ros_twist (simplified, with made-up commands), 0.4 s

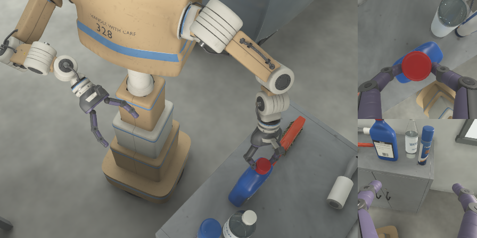R 388 142 304, 25 82 -51, 96 -26 7, 116, tips 0 -67 146, 0 66 147. L 305 581 264, 29 23 -93, 63 -78 1, 39, tips 0 27 146, 0 -28 146. Camera 752 446 1137, -48 -16 -86, -38 92 5

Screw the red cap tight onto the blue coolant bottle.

right_twist: {linear: {x: 0.000, y: 0.001, z: 0.000}, angular: {x: 0.00, y: 0.00, z: 0.00}}
right_gripper: {position: 0.117}
right_thumb: {thumb_x: 0.000, thumb_y: 0.000, thumb_z: 0.000}
right_index: {index_x: 0.000, index_y: 0.000, index_z: 0.000}
left_twist: {linear: {x: 0.000, y: 0.001, z: -0.001}, angular: {x: 0.00, y: 0.00, z: 0.00}}
left_gripper: {position: 0.053}
left_thumb: {thumb_x: 0.000, thumb_y: 0.067, thumb_z: 0.015}
left_index: {index_x: 0.000, index_y: -0.084, index_z: 0.024}
